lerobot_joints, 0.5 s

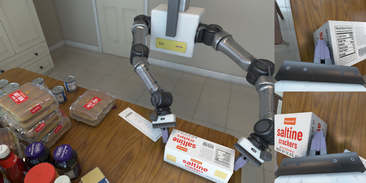R joints 83 -19 -101 31 72 -34 54, 724 210 72, 64 41 -65, 28 -91 -30, 0. L joints 80 51 -89 49 129 -44 -32, 723 480 70, 63 -41 -66, -29 -91 29, 0. Torso joints 269. Base. Camera 1218 331 723, -70 -36 -62, -45 89 -1
{"right_j1.pos": 83.1, "right_j2.pos": -18.8, "right_j3.pos": -101.2, "right_j4.pos": 30.5, "right_j5.pos": 71.7, "right_j6.pos": -34.0, "right_j7.pos": 53.7, "right_grip.pos": 0, "left_j1.pos": 79.5, "left_j2.pos": 51.3, "left_j3.pos": -89.4, "left_j4.pos": 49.0, "left_j5.pos": 128.8, "left_j6.pos": -43.9, "left_j7.pos": -32.0, "left_grip.pos": 0, "t1.pos": 269.4, "forward.pos": 0.0, "left.pos": 0.0, "turn_left.pos": 0.0}

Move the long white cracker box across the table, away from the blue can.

{"right_j1.pos": 84.7, "right_j2.pos": -14.3, "right_j3.pos": -102.6, "right_j4.pos": 39.4, "right_j5.pos": 68.0, "right_j6.pos": -34.8, "right_j7.pos": 60.3, "right_grip.pos": 0, "left_j1.pos": 79.2, "left_j2.pos": 51.8, "left_j3.pos": -87.9, "left_j4.pos": 48.0, "left_j5.pos": 129.6, "left_j6.pos": -46.0, "left_j7.pos": -34.1, "left_grip.pos": 0, "t1.pos": 269.2, "forward.pos": 0.0, "left.pos": 0.1, "turn_left.pos": 0.0}
